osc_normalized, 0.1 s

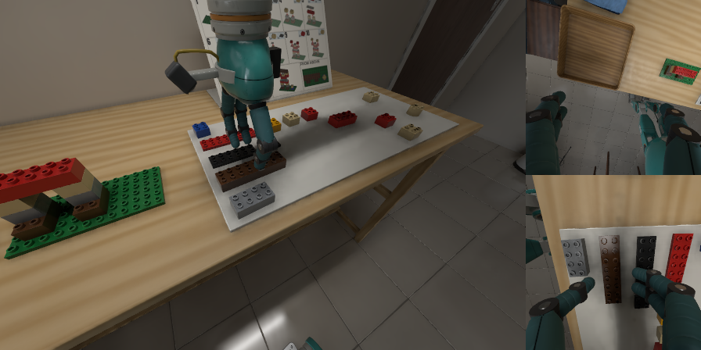R 362 -179 825, 1 -1 -100, 99 -17 1, 51, tips 0 -35 146, 12 34 147, -12 33 146. L 441 400 1124, 0 0 -100, 0 -100 0, 126, tips 0 75 145, 12 -74 147, -12 -74 147. Base. Head -39 46. Camera 169 -51 1000, 54 -44 -72, -63 -78 0

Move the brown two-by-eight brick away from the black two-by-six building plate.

[-0.008, -0.010, -0.062, 0.000, 0.000, 0.000, 0.30, 0.000, 0.031, 0.000, 0.000, -0.035, 0.003, 0.000, -0.026, 0.006, 0.000, 0.000, 0.000, 0.000, 0.000, 0.000, -1.00, 0.000, 0.000, 0.000, 0.000, 0.000, 0.000, 0.000, 0.000, 0.000, 0.000, 0.000, 0.000, 0.000, 0.000]
